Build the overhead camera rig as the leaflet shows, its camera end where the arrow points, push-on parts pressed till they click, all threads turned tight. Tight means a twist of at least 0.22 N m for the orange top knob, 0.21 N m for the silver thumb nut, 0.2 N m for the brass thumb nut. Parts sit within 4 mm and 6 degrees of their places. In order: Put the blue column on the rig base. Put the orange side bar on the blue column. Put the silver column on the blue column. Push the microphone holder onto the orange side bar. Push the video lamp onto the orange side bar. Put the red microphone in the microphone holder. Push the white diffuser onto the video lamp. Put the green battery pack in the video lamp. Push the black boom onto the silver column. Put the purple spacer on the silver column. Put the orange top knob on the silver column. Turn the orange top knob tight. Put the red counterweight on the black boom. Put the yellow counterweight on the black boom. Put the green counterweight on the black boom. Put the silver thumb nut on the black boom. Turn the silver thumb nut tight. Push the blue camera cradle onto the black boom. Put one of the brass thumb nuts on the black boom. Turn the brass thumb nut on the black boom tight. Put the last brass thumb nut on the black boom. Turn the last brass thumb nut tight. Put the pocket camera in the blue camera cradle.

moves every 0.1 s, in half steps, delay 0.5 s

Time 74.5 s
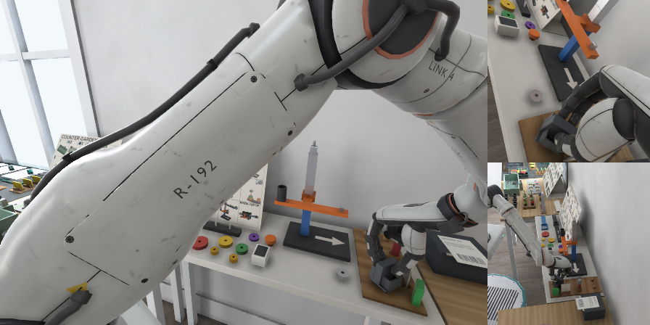C519 R588598361500600501461499592021t521545677i534588678m509588678r486557594l470556585e520484303

Rt503529490i497486495m499489494r500500496l501500496
Rt504531489i497485495m499486494r500500496
R497488500r500500496l501501496
R498476501i497484494r500500496
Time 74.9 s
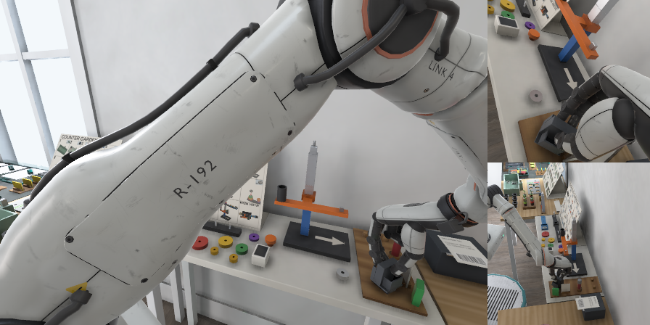C519 R588598361500600501461499592015t521546677i534583679m509583679r486557594l470556585e520484303

R498460501499502498500r500501496l501501497
R496444501500506500500r500501496l500501497
R492418503500514500500
R491398507500524500500r500501496l500501497
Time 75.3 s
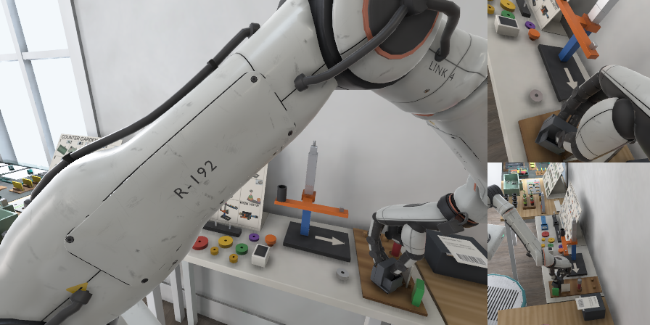C519 R588598361500600501461499592012t521549676i534582678m509583677r486557590l470556581e520484303

R487390510498532501500
R486394511500536503500r500501497l500501497
R486396514501536502500r499502498l500501498
R486398514500536500500
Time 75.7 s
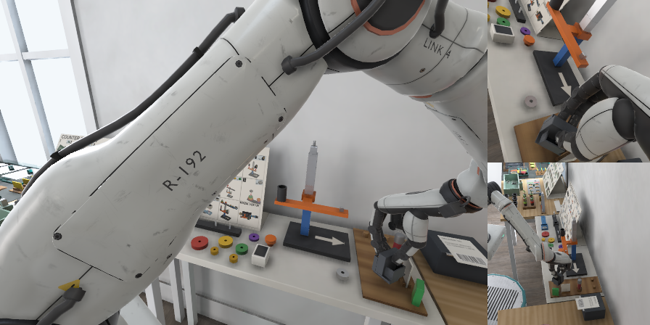C519 R588589362500600501464499593012t521549676i534582678m509583678r486558584l470557576e517481302

R483402514500536500500
R482410516500538500500
R476432521500538500500r500501499
R473452527500536500500
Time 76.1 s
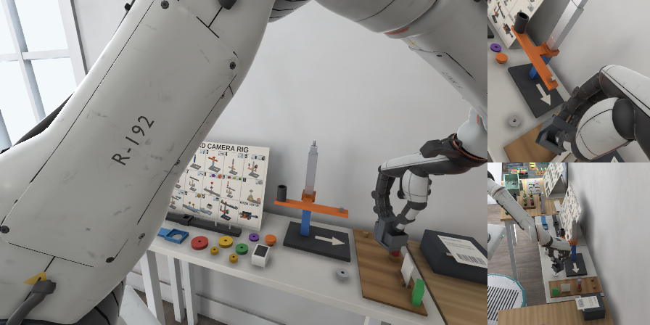C519 R586566364499600501488499599012t521549676i534582678m509583678r486559581l469559573e505470299

R473474524500536500500
R478488520500538500500
R482498516502536499500
R486498511502536499500
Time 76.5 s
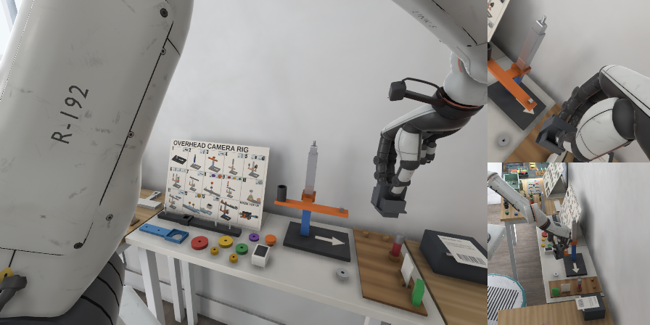C519 R583548367499600501512500599012t521549676i534582678m509583678r486560580l469559573e491462295

R489498509502538499500
R489496509502538499500
R489498509500536500500
R491498507500536500500
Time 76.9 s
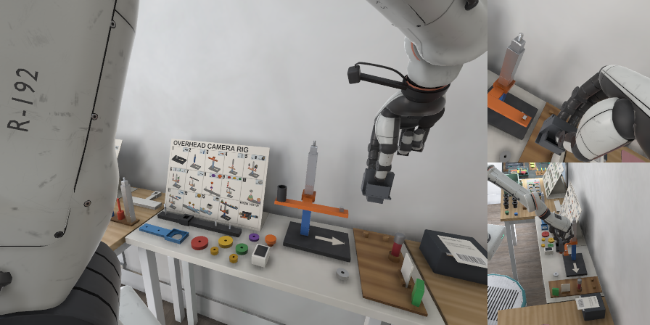C519 R578542372498600500540500592012t521549676i534582678m509583678r486561579l469559572e480458294

R491498507500536500500
R489498506500538500500
R489500506500538500500
R492500506500536500500
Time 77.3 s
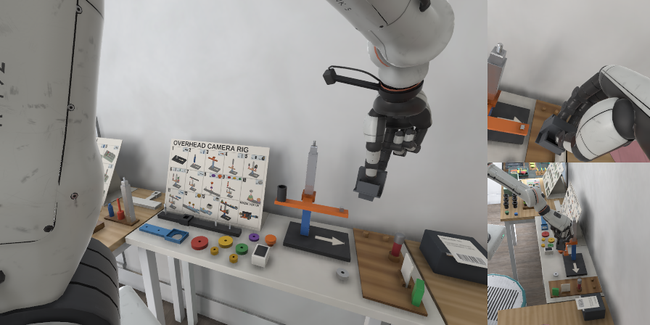C519 R576542375498600502564500577012t521549676i534582678m509583678r486561579l469559572e473456292

R492502506500536500500
R491504507500538500500
R489504509497538500500
R489506509497538500500
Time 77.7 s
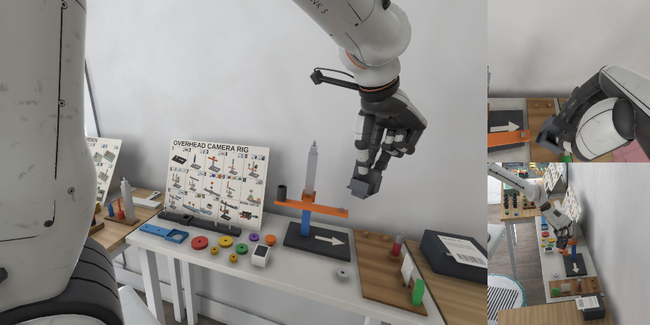C519 R573542377498600503585500553012t521549676i534582678m509583678r486561579l469559572e469456291

R489508509498536501500
R489510509500536500500
R487512510500538500500
R487514510498538501500
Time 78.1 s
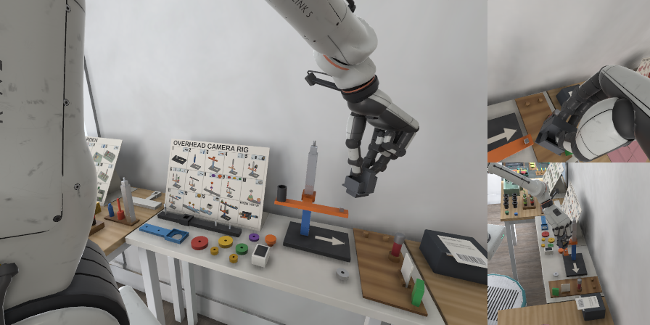C519 R572543379499600505596500528012t521549676i534582678m509583678r486561579l469559572e468456292

R486518511498538501500
R486520511500536503500
R489520509500530503500
R492518506498522501500
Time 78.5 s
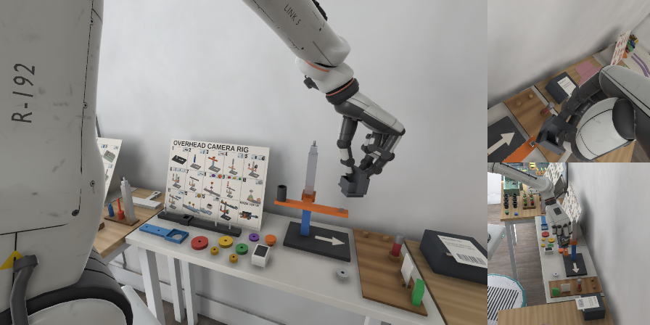C519 R570545381500600505600500500012t521549676i534582678m509583678r486561579l469559572e470456296

R495520504498514501500
R496520501
R498512497500502500500
hold
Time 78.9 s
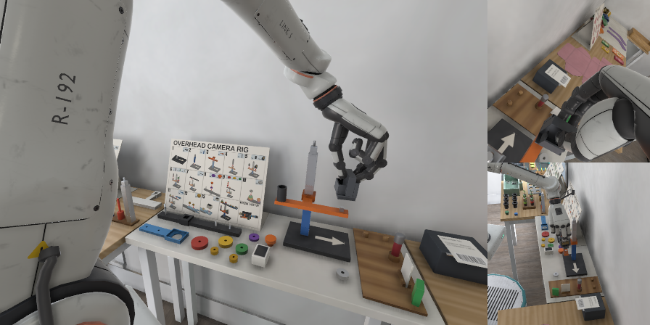C519 R567549384501600505596501473012t521549676i534582678m509583678r486561579l469559572e473458303

hold
hold
hold
hold
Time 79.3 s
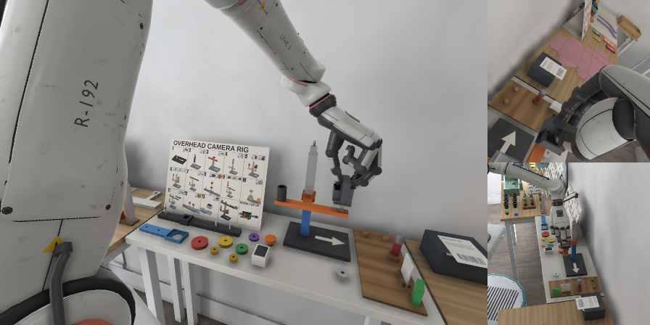C519 R566553385501600504593501464012t521549676i534582678m509583678r486561579l469559572e475460308

R500498497
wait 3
R500500497500502500500
R502504496503506500500
R503506498503506500500
R500508497
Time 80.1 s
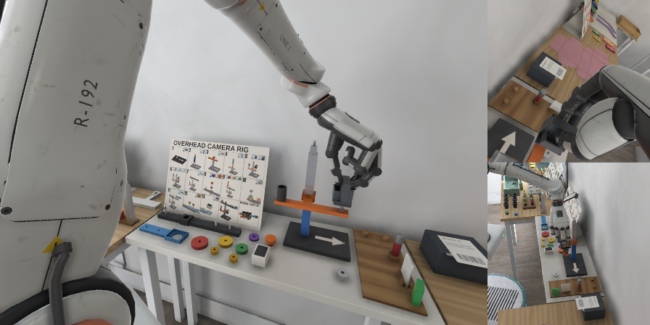C519 R566553385501600504593500464012t521549676i534582678m509583678r486561579l469559572e475460308

R499510498500502500500
R499510498
R499510498
R499508498
R499508498
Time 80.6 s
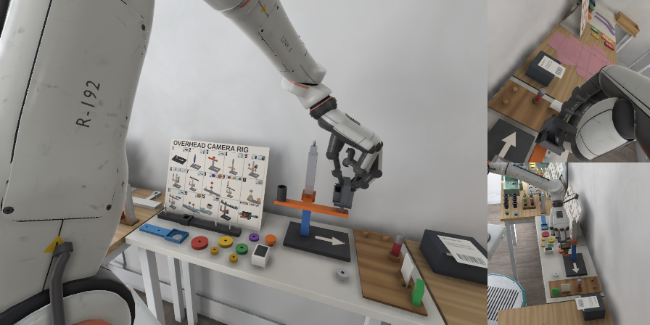C519 R567554385501600506592501461012t521549676i534582678m509583678r486561579l469559572e476460308

R499510498
R499510498
R499508498
R499508498
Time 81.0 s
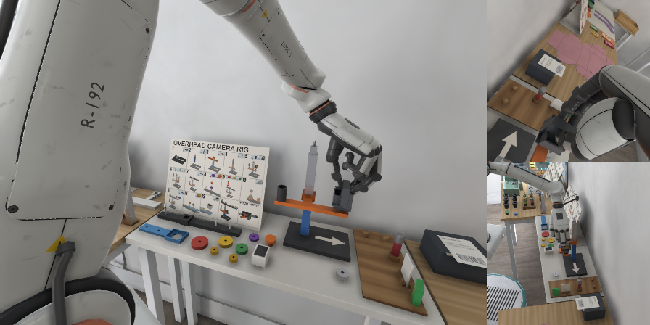C519 R567556385501600505592501460012t521549676i534582678m509583678r486561579l469559572e476461309

R499512498
R499514498
R499516498
R497518500
